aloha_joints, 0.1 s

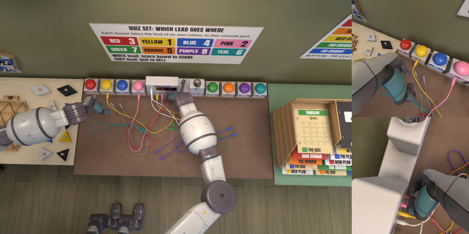R joints 89 53 -83 76 88 -59 124, 841 -350 54, 31 75 -59, -3 -61 -79, 0, tips 24 45 133, 27 69 136, 9 56 79. L joints 96 30 -87 98 56 -80 129, 748 -27 124, -2 -51 -86, -61 -68 41, 11, tips 24 -36 133, 26 -80 136, 8 -55 92. Torso joints 493. Base. Camera 469 -405 1236, 22 0 -98, 3 -100 1
[1.670, 0.516, -1.517, 1.718, 0.986, -1.404, 2.253, 0.09, 0.024, -0.036, 0.133, 0.026, -0.080, 0.136, 0.008, -0.055, 0.092, 1.552, 0.926, -1.448, 1.319, 1.529, -1.027, 2.160, 0.00, 0.024, 0.045, 0.133, 0.027, 0.069, 0.136, 0.009, 0.056, 0.079, 0.493, 0.000, 0.000, 0.000]

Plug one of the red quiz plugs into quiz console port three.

[1.669, 0.515, -1.517, 1.713, 0.987, -1.402, 2.250, 0.09, 0.024, -0.037, 0.133, 0.026, -0.080, 0.136, 0.008, -0.055, 0.092, 1.555, 0.910, -1.444, 1.295, 1.533, -1.031, 2.150, 0.00, 0.027, 0.065, 0.122, 0.031, 0.049, 0.123, 0.009, 0.056, 0.079, 0.493, 0.000, 0.000, 0.000]
